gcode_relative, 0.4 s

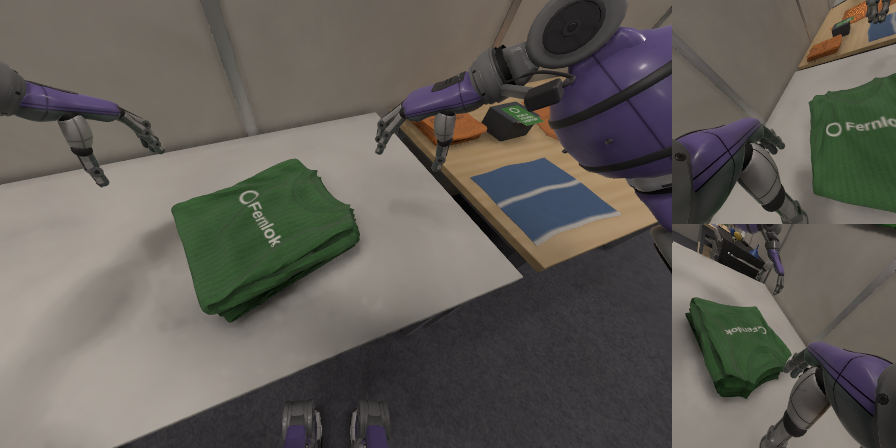R 508 -131 1019, 3 6 -100, 43 90 7, 90, tips 15 -6 124, 21 99 126, 4 99 125, -12 100 122. L 492 366 1017, -6 1 -100, -92 39 6, 89, tips 15 6 125, 21 -99 126, 4 -99 125, -12 -100 122. Base. Head 0 54. Camera 169 0 1274, 59 0 -81, 0 -100 0

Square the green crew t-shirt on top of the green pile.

T1 G91 G1 X6.8 Y-12.2 Z3.7 A-2.5 B1.5 C3.9 S89.9
T2 G91 G1 X-36.1 Y35.0 Z3.4 A-0.4 B-2.5 C-14.0 S88.9
